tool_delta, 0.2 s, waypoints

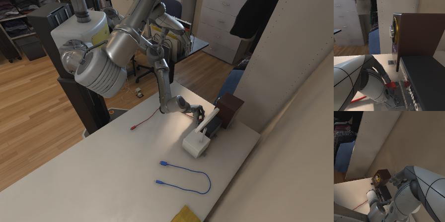R 41 342 653, 0 100 0, 99 0 -10, 104, tips 9 -10 133, 25 112 135, 7 113 135, -11 113 131. L 244 758 592, 47 83 -32, -56 0 -83, 4, tips 17 -36 122, 19 -65 123, 7 -49 67, -11 -46 60. Base. Camera 763, 3 75 66, 100 -4 0

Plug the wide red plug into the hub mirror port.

R500500500 L500498487499500501496t504469484i507530481m500501501r500501501 B500500500
